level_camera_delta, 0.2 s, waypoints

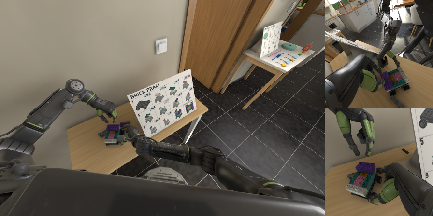R -234 613 249, -72 69 -1, -2 0 100, 55, tips 17 1 124, 17 96 126, 7 44 68, -10 41 61, -22 40 55. L -282 518 290, 0 96 -29, -100 -1 -3, 12, tips 15 -28 124, 15 -65 125, 7 -45 73, -10 -41 63, -22 -40 57. Base. Camera 1424, 0 81 59, 100 0 0

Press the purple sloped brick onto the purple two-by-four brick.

R515470497500500500502t499498500i499499500m500499505r500499503l501499503 L510507515514497501504t500506500i500494500m500501501r500500502l500500501 B500500500
